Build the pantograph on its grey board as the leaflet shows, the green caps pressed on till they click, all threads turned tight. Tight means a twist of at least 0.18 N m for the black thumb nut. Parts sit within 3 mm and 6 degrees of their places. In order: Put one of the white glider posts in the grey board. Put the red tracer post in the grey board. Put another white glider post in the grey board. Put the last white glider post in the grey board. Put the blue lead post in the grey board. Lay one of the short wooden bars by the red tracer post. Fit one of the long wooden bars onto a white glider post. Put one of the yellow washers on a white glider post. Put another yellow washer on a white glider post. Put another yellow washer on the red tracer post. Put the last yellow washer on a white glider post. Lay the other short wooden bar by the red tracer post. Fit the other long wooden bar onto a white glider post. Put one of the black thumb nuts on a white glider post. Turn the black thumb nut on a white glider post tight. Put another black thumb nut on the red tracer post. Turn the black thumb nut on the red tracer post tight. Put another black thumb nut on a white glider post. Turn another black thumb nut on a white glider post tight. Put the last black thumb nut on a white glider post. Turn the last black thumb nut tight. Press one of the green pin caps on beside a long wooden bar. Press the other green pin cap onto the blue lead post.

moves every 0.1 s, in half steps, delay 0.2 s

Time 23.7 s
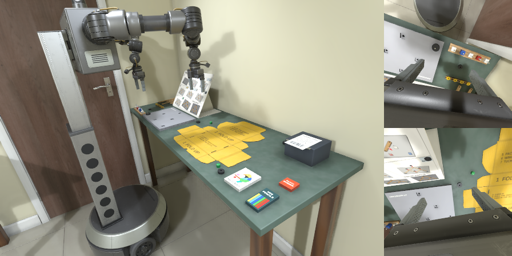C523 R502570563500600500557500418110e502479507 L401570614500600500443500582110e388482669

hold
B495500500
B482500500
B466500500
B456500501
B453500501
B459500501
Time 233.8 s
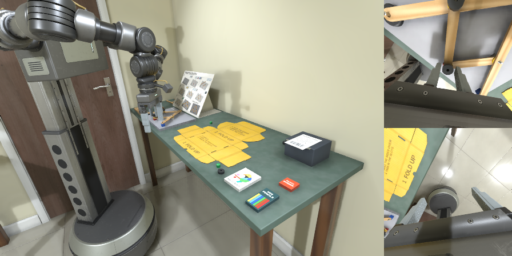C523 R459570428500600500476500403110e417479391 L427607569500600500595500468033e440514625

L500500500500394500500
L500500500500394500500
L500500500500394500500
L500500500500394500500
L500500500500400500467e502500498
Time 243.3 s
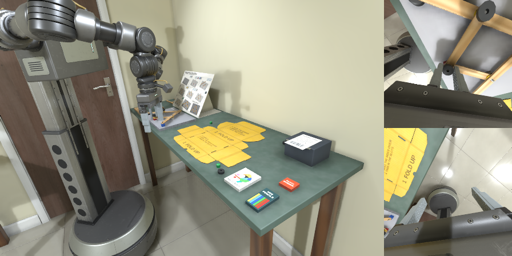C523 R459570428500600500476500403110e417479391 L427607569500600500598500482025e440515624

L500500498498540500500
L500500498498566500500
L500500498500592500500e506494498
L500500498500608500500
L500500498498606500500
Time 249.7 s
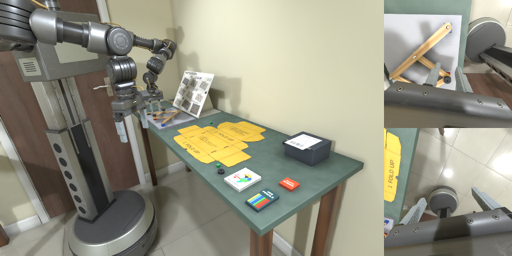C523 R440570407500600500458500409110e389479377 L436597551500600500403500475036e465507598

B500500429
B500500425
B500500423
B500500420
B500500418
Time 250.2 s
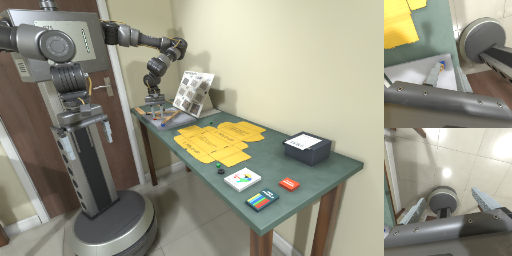C523 R409570384500600500436500423110e350479368 L443597524500600500400500501036e483507561

L500500500 B500500416
Le501494494 B500500416
B500500416
B500500417
L499500501 B500500419
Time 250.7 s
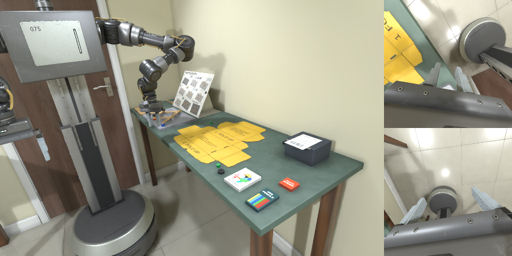C523 R366570368500600500415500447110e305479371 L441597490500600500405500532036e491506512

B500500421
B500500424
B500500428
B500500432
B500500437
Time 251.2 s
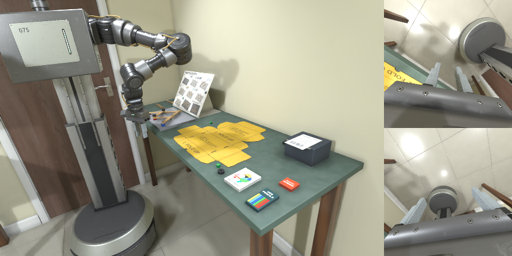C523 R321570366500600500403500474110e265479387 L429597461500600500419500559036e484506468

B500500442
B500500449
B501500455
L502500501 B501500461
R503500499 L502500501 B500500468
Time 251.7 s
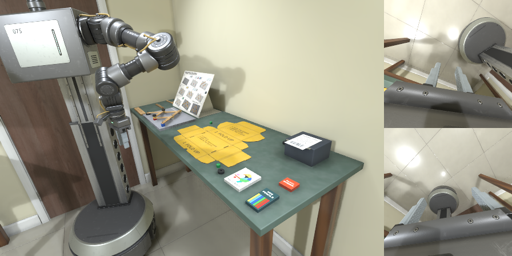C523 R289570373500600500400500496110e240479405 L415597442500600500434500575036e471506438

B499500475
B500500483
R504498501 L503500503 B500500490
B501500498
L502500500 B503500504
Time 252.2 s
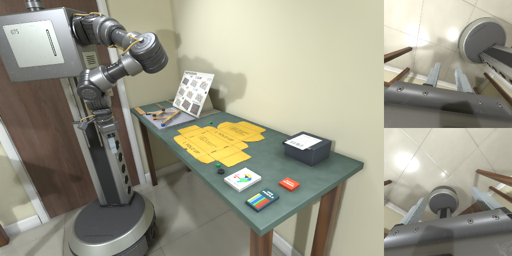C523 R275570379500600500400500506110e231479414 L408597435500600500442500581036e465506427

B507500511
B512501517
B517501524
R503502497 B521501528
B525501534
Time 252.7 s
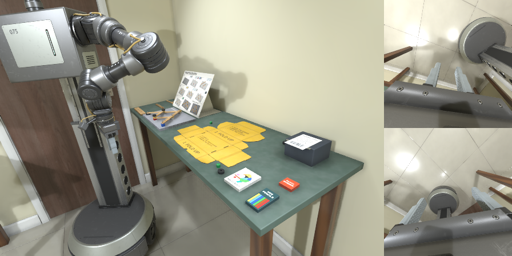C523 R281570373500600500400500503110e236479404 L411597434500600500439500579036e469506428

B528501539
L502500501 B532502545
B536502550
R503500499 B540502554
B542502558
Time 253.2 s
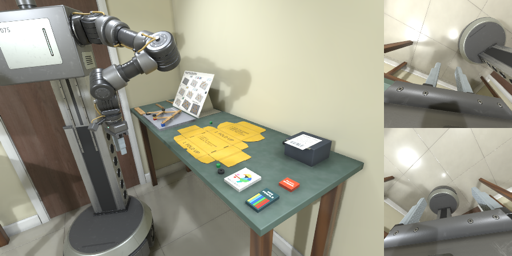C523 R303570351500600500401500487110e256479372 L422597431500600500428500569036e481506435

B545503564
B548503569
R504498501 B551504570
B554504574
L502502501 B555504576
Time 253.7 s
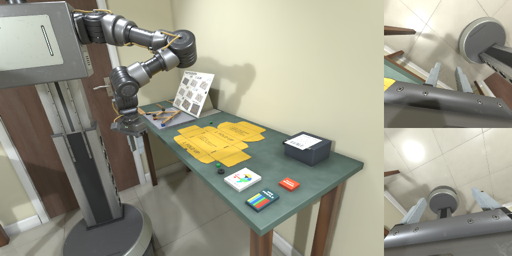C523 R344570322500600500407500464110e295479331 L441597429500600500413500550036e497506447

B556504578
L500500503 B557505581
B559505583
B559505582
B560505583
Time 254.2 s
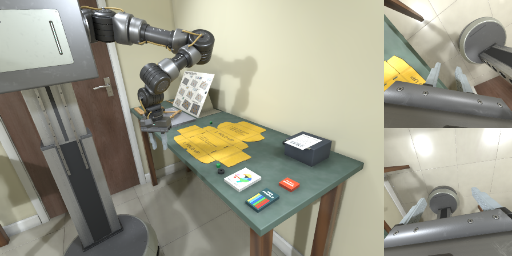C523 R404570302500600500422500438110e354479296 L464597433500600500402500521036e512506468

L503500501500498500500 B559506583
B560506583
L501500502 B558505580
B558505579
B557505579
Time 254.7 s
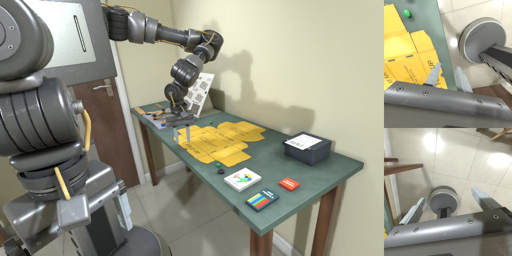C523 R471570302500600500446500416110e426479280 L486597445500600500401500488036e521506493

B556505576
B553505571
B550504568
B548504564
B546504560
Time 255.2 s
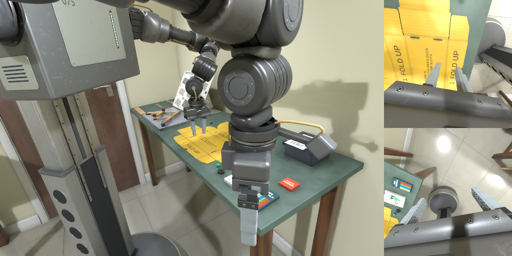C523 R531571321500600500473500404110e493479287 L502597462500600500409500459036e521506518

B543503556
R500500500 B539503549
B536502545
B533502541
R496498499 B529502535
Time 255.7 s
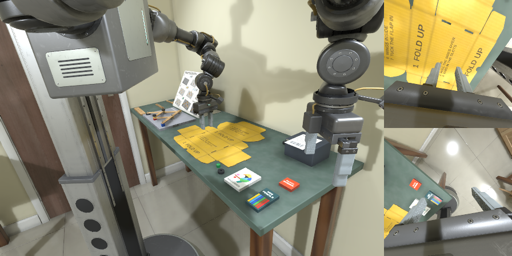C523 R572571348500600500497500400110e542479305 L511597479500600500421500438036e516506537

L498500499500502500500 B525501530
B521501521
R497500497 L499498497 B517501519
L499498497 B512501513
R497498497 L499498497 B508501509
